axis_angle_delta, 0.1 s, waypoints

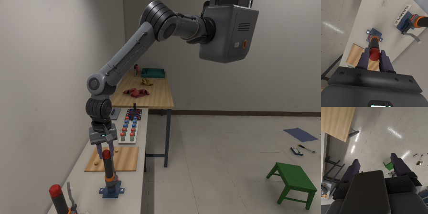R 448 -431 1351, 0 0 -100, 0 -100 0, 94. L 6 781 1012, 0 0 -100, 35 94 0, 31. Base. Camera -512 975 1487, 65 -61 -45, -67 -74 3

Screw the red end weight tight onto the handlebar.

right position: 0.0 0.0 0.0
left position: 0.0 0.0 0.1; rotation: 0.00 0.00 -1.00 38.5; gripper: 2.7
base: 0.0 0.0 0.0
